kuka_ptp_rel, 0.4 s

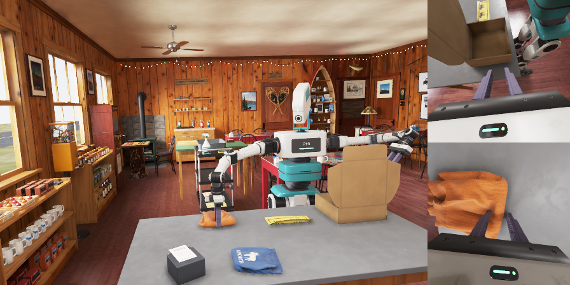R joints 70 68 -79 47 -92 82 -112, 437 -649 27, -4 0 -100, 100 0 -4, 48. L joints 96 92 -82 89 -51 102 -84, 350 428 248, 1 -62 -79, -100 -1 0, 35. Torso joints 355. Base. Camera 1912 -830 672, -98 12 -13, 12 99 -4

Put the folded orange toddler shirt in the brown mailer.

R: PTP_REL {A1 0.03, A2 -0.33, A3 -0.01, A4 -0.38, A5 -0.07, A6 0.06, A7 -0.05}
R: GRIP(0.0)
L: PTP_REL {A1 -0.01, A2 0.15, A3 0.03, A4 0.06, A5 0.01, A6 0.07, A7 -0.05}
